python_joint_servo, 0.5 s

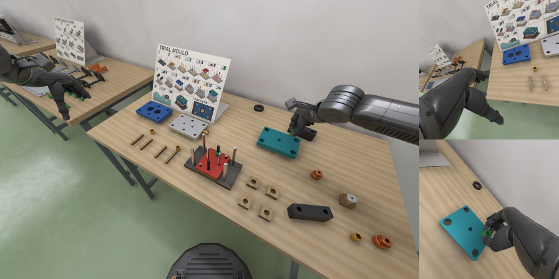R joints 104 65 -107 111 59 -65 67, 508 -325 113, 1 0 -100, 98 -22 1, 11, tips 15 32 124, 24 58 125, 6 57 126, -10 43 56, -22 42 51. L joints 87 72 -65 92 77 -75 19, 518 439 224, 0 0 -100, -100 -1 0, 96, tips 15 12 123, 21 -106 124, 4 -106 125, -13 -107 122, -28 -104 102. Torso joints 297. Base. Head 0 46. Camera 90 0 527, 67 0 -74, 0 -100 0
right.servo_j([1.824, 1.138, -1.866, 1.931, 1.022, -1.134, 1.173])
right.gripper.move(0.011)
right.move_thumb(0.015, 0.032, 0.124)
right.move_index(0.024, 0.058, 0.125)
right.move_middle(0.006, 0.057, 0.126)
right.move_ring(-0.010, 0.043, 0.056)
right.move_little(-0.022, 0.042, 0.051)
left.servo_j([1.524, 1.259, -1.136, 1.611, 1.341, -1.317, 0.336])
left.gripper.move(0.096)
left.move_thumb(0.015, 0.012, 0.123)
left.move_index(0.021, -0.106, 0.124)
left.move_middle(0.004, -0.106, 0.125)
left.move_ring(-0.013, -0.107, 0.122)
left.move_little(-0.028, -0.104, 0.102)
torso.move(0.297)
base.move(0.000, 0.000, 0.000)
head.move(-0.001, 0.798)

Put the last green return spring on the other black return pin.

right.servo_j([1.877, 0.866, -1.831, 2.130, 1.039, -1.457, 1.646])
right.gripper.move(0.000)
right.move_thumb(0.016, 0.043, 0.121)
right.move_index(0.023, 0.053, 0.123)
right.move_middle(0.005, 0.051, 0.124)
right.move_ring(-0.011, 0.042, 0.056)
right.move_little(-0.022, 0.042, 0.052)
left.servo_j([1.526, 1.260, -1.135, 1.610, 1.342, -1.319, 0.335])
torso.move(0.296)
